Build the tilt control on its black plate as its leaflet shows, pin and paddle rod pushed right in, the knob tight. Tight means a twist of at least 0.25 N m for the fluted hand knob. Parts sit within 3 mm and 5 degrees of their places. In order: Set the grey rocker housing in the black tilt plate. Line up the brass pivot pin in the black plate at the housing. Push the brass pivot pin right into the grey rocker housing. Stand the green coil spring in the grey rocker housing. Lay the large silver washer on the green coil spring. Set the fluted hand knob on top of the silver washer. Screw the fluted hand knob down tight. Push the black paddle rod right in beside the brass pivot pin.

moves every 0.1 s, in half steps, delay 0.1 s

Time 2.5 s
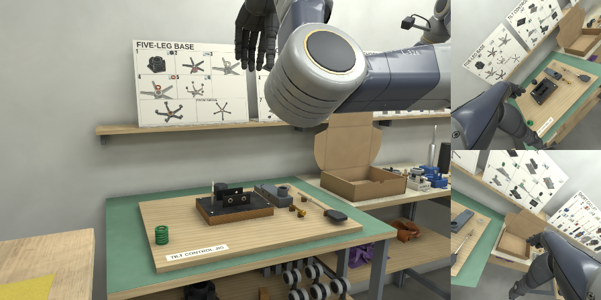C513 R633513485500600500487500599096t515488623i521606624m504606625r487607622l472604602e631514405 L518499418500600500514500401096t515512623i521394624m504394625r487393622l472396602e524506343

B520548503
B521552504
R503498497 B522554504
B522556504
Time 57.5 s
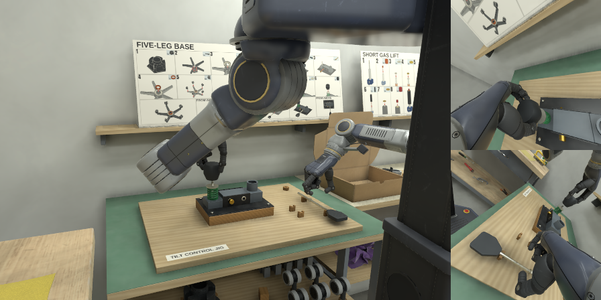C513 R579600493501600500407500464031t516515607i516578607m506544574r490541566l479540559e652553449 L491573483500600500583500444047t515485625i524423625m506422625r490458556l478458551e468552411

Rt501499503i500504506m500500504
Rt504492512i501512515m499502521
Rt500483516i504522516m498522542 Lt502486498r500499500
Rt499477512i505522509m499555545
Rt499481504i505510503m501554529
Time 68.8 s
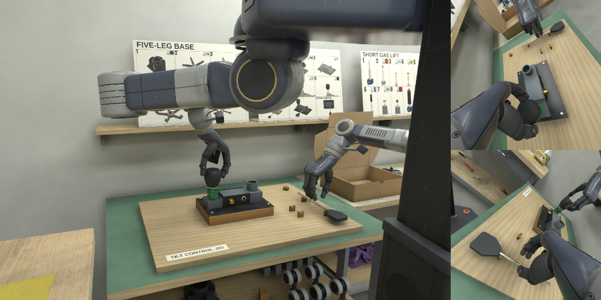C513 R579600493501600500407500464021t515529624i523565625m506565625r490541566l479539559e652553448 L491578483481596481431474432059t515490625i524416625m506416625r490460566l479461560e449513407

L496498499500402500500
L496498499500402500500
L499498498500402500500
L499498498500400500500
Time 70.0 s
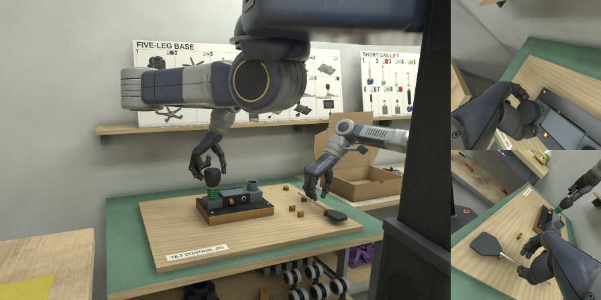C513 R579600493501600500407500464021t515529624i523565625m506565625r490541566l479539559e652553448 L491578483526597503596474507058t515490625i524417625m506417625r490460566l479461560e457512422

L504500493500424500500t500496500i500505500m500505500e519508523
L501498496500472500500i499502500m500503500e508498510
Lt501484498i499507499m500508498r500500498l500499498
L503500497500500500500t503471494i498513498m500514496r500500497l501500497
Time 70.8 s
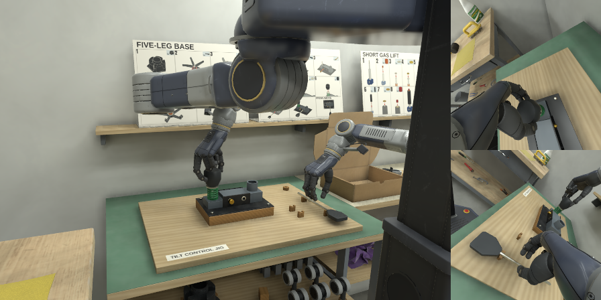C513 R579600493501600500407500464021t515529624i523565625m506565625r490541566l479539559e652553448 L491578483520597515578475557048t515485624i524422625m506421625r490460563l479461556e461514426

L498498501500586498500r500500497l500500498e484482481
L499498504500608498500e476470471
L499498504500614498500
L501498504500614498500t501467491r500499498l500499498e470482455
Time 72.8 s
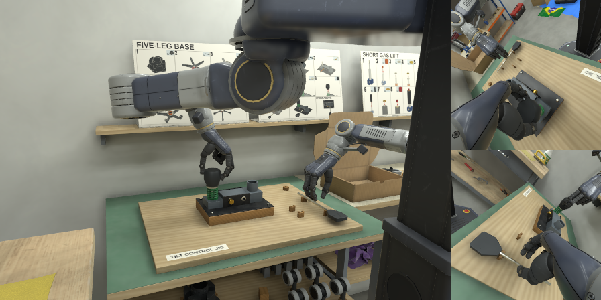C513 R579600493501600500407500464021t515529624i523565625m506565625r490541566l479539559e652553449 L492578483475597502403475507048t515485624i524422625m506422625r490457556l478459551e453515415

L498500493499616504500e533476556
L498498493499616504500t500471493i498515497m500515496
L497498495499616504500t500488498i499506499m500506499e530482543
L497498497500612502500t500501500i500499500m500499500
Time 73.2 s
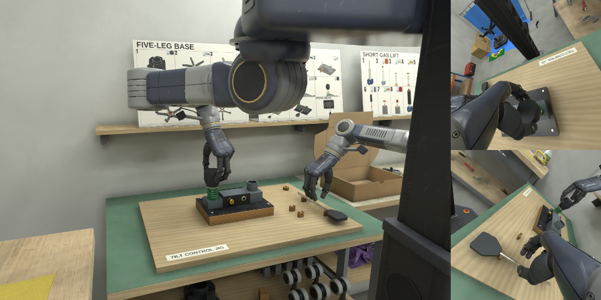C513 R579600493501600500407500464021t515529624i523565625m506565625r490541566l479539559e652554449 L491578482486597522444474578048t515485624i524422625m506422625r490457556l478459551e459512425

L497498497500576502500t500502500i500498500m500498500
L499498498499530504500t499503500i500498500m500498500
Lt499503500i500497500m500497500
L501500496500502502500t499505500i500495500m500495500r500501504l500500502
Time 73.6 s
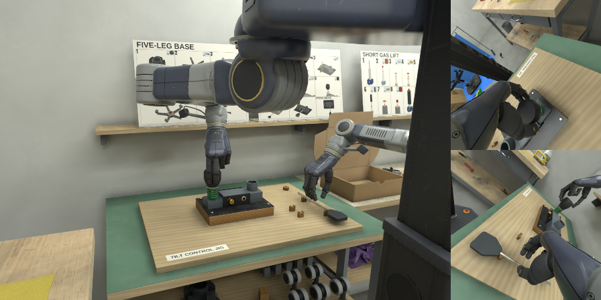C513 R579600493501600500407500464021t515529624i523565625m506565625r490541566l479539559e652553448 L491578483499597526494474596054t516488624i524419625m506419625r490457556l478459551e462510429

Lt500503500l500501503
L501498496500496500500t500501500i499499500m500499500r500502507l501502506
L502498499500460500500t500499500m500502500r500500504l501502505e499502498
L504498499500414500500r500499503l500500503
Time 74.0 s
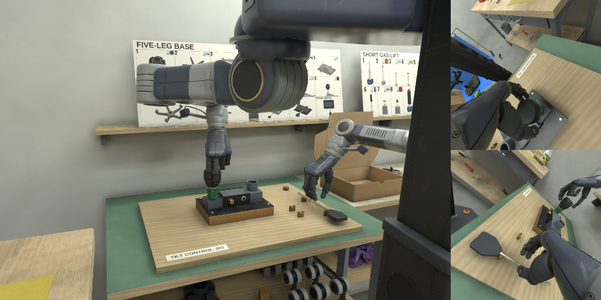C513 R579600493501600500407500464021t515529624i523565625m506565625r490541566l479539559e652553448 L491578482498597526494474596061t515491624i524415625m506415625r490458560l478460554e462510429

L506500500500390500500t500499500i500501500r500500502l500500502e483514477
L506500501500386500500l500500502
L503498503502386500500l501501502e475512462
L504498501502386500500r500501501
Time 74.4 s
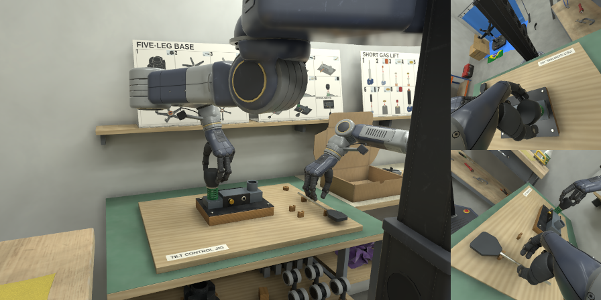C513 R579600493501600500407500464021t515529624i523565625m506565625r490541566l479539559e652554448 L491578483481597517430474566059t515490624i524416625m506417625r490459564l478460558e459512424

L501498502500386500500e473502454
L501498504500386498500r500501501
L501498504502386500500e477492455
L500498502502390500500r500500501e481480462
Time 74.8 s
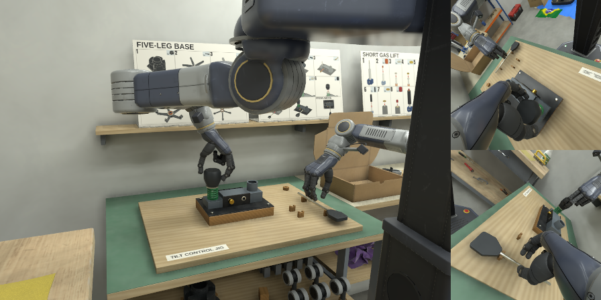C513 R579600493501600500407500464021t515529624i523565625m506565625r490541566l479539559e652554448 L491578483474597496404474488059t515490624i524416625m506417625r490460565l479461559e452513414

L498498501500396500500
L498498501500400498500e489468477
L498498501502404500500
L498498500500406500500
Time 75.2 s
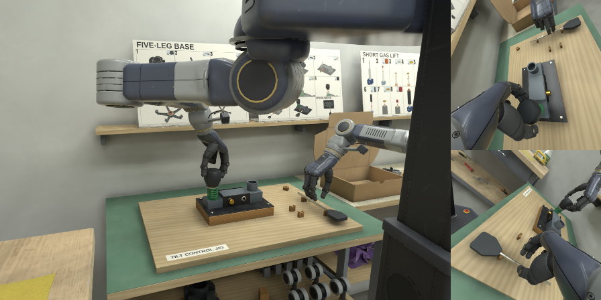C513 R579600493501600500407500464021t515529624i523565625m506565625r490541566l479539559e652553448 L491578483485597479443474422059t515490624i524416625m506417625r490460566l479461559e449507407

L499498498500406500500
L496498499500406500500
L498498500500406500500
L497500497500400500500
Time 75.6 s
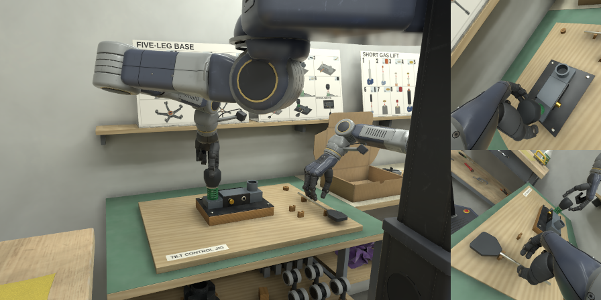C513 R579600493501600500407500464021t515529624i523565625m506565625r490541566l479539559e652553448 L491578483502596474508474404059t515490624i524416625m506417625r490460566l479461559e449501407

L497500495500392500500e520496542
L498498493500388500500
L498498493500384500500e526506550
L500500494500384500500
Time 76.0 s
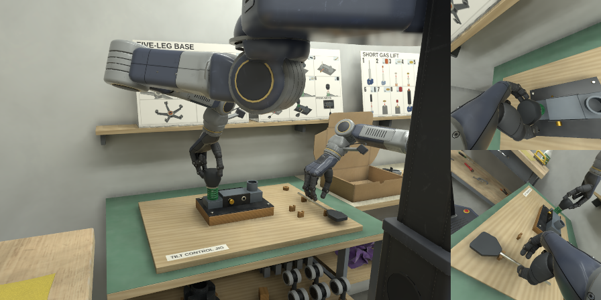C513 R579600493501600500407500464021t515529624i523565625m506565625r490541566l479539559e652554449 L490578483520597484575474439059t515490624i524416625m506417625r490460566l479461559e453500415

L502500492500384500500e532518552
L502500492498384500500t500495500i500505500m500505500e530520545
L504498493498386500500e525528538
L504498493498408500500i500505500m500505500e518524525
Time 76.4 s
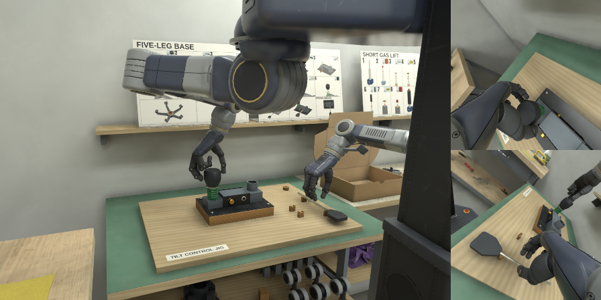C513 R579600493501600500407500464021t515529624i523565625m506565625r490541566l479539559e652554448 L490578483525597506595474520057t515489624i524417625m506418625r490460566l479461559e459504424

L501500494500454500500t500501500i500505500m501500500e511510515
L501500496500488500500t500495500i500502500m500503500
Lt501481497i499507499m500509498r500500498l500499498
Lt503468493i498512498m499514496r500500497l501500497
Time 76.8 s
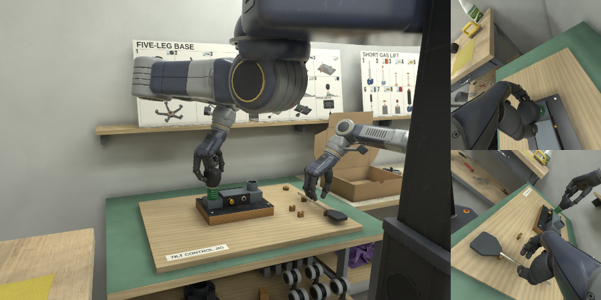C513 R579600493501600500407500464021t515529624i523565625m506565625r490541566l479539559e652554448 L490578483521597515578474557052t515489625i524422625m507421626r490460566l479461559e461506427

Lt503466491i498515497m499516495
L500500498500506500500t503466491i498517497m499518495r500500497l501500497
L500498500500544500500r500500497
L500498502500588498500l500500498e485480480
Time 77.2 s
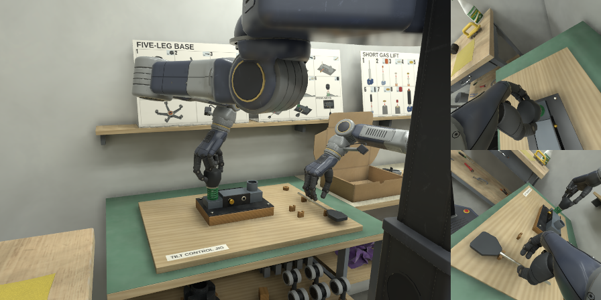C513 R579600493501600500407500464021t515529624i523565625m506565625r490541566l479539559e652554448 L491578483521597514579475555048t516485624i524422625m505422625r490460563l479461556e461506428

L500500502500610498500t501467491i499518497r500500497l500500498
L501500504502614499500e475482462
L501500504500614498500r500499497l500499498
L503500503500616498500e476488457
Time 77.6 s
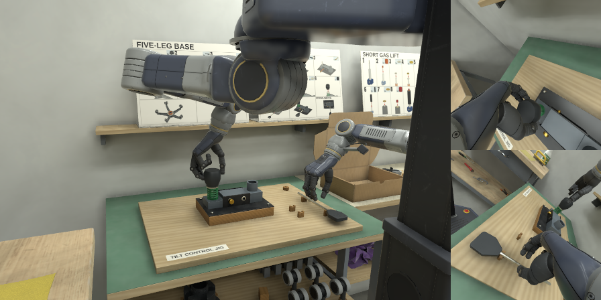C513 R579600493501600500407500464021t515529624i523565625m506565625r490541566l479539559e652553448 L491578483525597496596474485048t516485624i524423625m505422625r490460559l479461554e457502421

L503500503500616498500
L506500501500614498500t500466491i498517497r500499498l500499499e475500452
L506500500500606498500
L506500500500600500500e490496475
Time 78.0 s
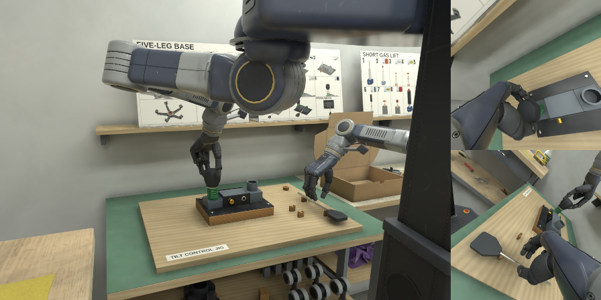C513 R579600493500600500407500464021t515529624i523565625m506565625r490541566l479539559e652553449 L491578483513597478549474417048t516485624i524423625m505422625r490459557l478460552e451500411

L505500497500596500500m501517495r500499499l500499499
L505498497498592500500
L505500497498592500500e497534497
L503500497498594500500
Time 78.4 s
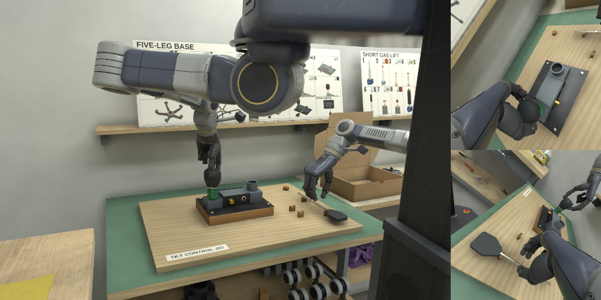C513 R579600493501600500407500464021t515529624i523565625m506565625r490541566l479539559e652554449 L491578483494597475480474405048t515485624i524423625m506422625r490458556l478458551e449503406

L503500495498596500500
L503500495498600500500e511536523
L503500495500606502500
L504500493500610502500e522518545
